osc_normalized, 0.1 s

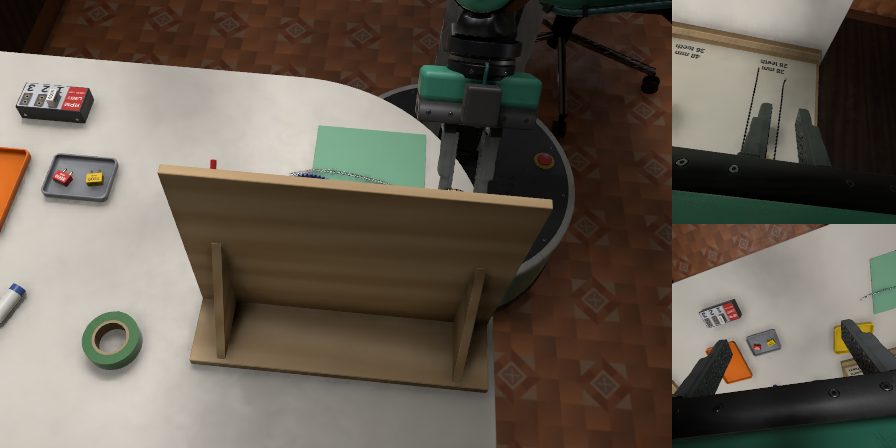R 388 -422 270, 0 0 -100, 0 100 0, 110. L 540 -32 159, 61 9 -79, -14 99 0, 24. Camera 937 -82 713, -51 -10 -86, -23 97 2

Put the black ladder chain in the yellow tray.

[0.000, 0.000, 0.000, 0.000, 0.000, 0.000, -1.00, 0.022, 0.003, -0.006, 0.000, 0.000, 0.000, 0.56]
